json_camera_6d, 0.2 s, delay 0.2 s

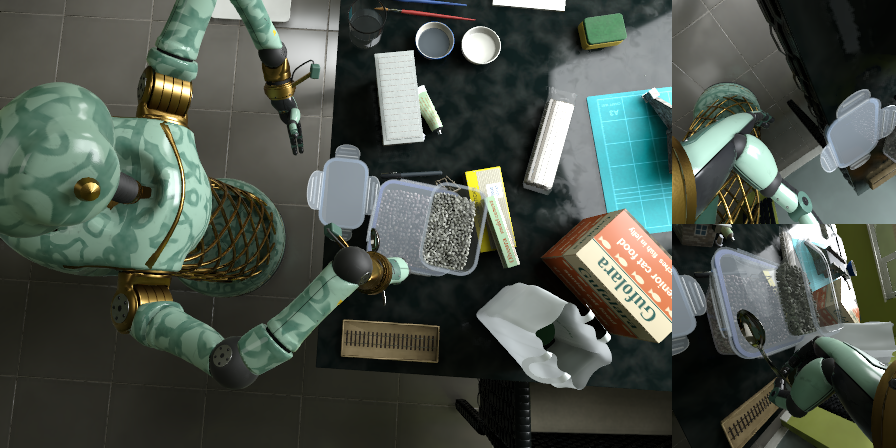R 78 101 905, -19 39 90, 95 -16 28, 0, tips 15 31 91, 16 42 91, 6 38 53. L -81 -162 1094, 19 98 -8, 1 -8 -100, 81, tips 13 31 89, 18 -110 90, 3 -111 91. Camera 1083, -1 -11 -99
{"right": {"position": [0.078, 0.101, 0.905], "rotation": [-0.256, -0.905, 0.340, 0.947, -0.164, 0.276], "gripper": 0.000, "thumb": [0.015, 0.031, 0.091], "index": [0.016, 0.042, 0.091], "middle": [0.006, 0.038, 0.053]}, "left": {"position": [-0.081, -0.162, 1.094], "rotation": [0.983, -0.184, 0.028, 0.013, -0.083, -0.996], "gripper": 0.081, "thumb": [0.013, 0.031, 0.089], "index": [0.018, -0.110, 0.090], "middle": [0.003, -0.111, 0.091]}}

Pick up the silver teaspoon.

{"right": {"position": [0.082, 0.072, 0.914], "rotation": [0.077, -0.939, 0.337, 0.930, 0.189, 0.314], "gripper": 0.000, "thumb": [0.016, 0.036, 0.088], "index": [0.017, 0.037, 0.088], "middle": [0.006, 0.038, 0.053]}, "left": {"position": [-0.082, -0.162, 1.094], "rotation": [0.983, -0.184, 0.028, 0.013, -0.082, -0.997], "gripper": 0.081, "thumb": [0.013, 0.031, 0.089], "index": [0.018, -0.110, 0.090], "middle": [0.004, -0.111, 0.091]}}
